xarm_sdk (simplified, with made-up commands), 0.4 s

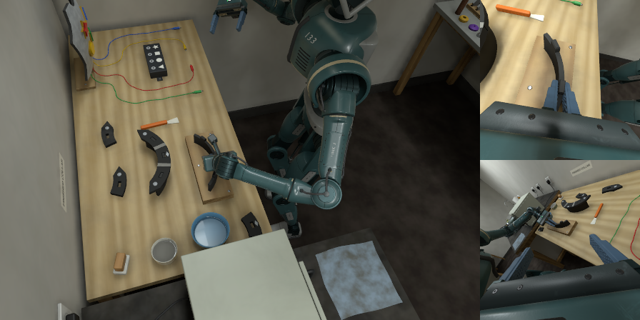R 374 -197 279, 25 89 -39, 81 -41 -42, 110. L 411 241 63, 18 -69 -70, -97 -24 -1, 10. Base. Camera 412 1007 1139, -7 -57 -82, -100 3 6
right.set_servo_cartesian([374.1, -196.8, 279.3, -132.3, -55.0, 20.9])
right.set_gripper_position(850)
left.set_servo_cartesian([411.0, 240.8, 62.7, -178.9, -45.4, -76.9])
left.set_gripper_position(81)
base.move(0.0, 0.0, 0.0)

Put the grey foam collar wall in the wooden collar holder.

right.set_servo_cartesian([376.1, -196.0, 278.6, -132.3, -54.9, 20.9])
left.set_servo_cartesian([411.1, 240.7, 59.7, -179.2, -44.8, -76.6])
left.set_gripper_position(42)
